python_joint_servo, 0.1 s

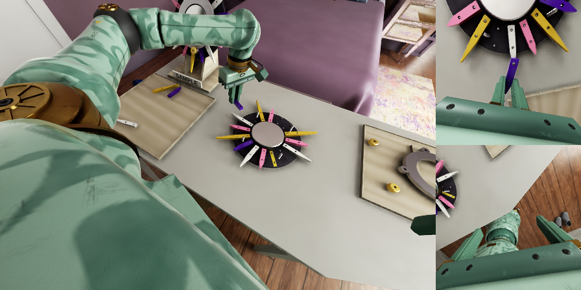R joints 122 43 -74 129 -111 129 -136, 383 -155 256, 0 0 -100, 0 -100 0, 110. L joints 102 62 -89 101 121 -106 151, 535 343 75, -1 1 -100, -98 21 1, 13. Torso joints 173. Base. Head 48 57. Camera 192 52 456, 36 40 -84, 74 -67 0
right.servo_j([2.129, 0.746, -1.285, 2.250, -1.929, 2.258, -2.370])
right.gripper.move(0.110)
left.servo_j([1.779, 1.076, -1.556, 1.767, 2.110, -1.857, 2.641])
left.gripper.move(0.013)
torso.move(0.173)
base.move(0.000, 0.000, 0.000)
head.move(0.835, 0.996)

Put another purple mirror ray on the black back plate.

right.servo_j([2.129, 0.746, -1.284, 2.250, -1.928, 2.258, -2.370])
left.servo_j([1.767, 0.949, -1.557, 1.702, 2.088, -1.836, 2.655])
left.gripper.move(0.000)
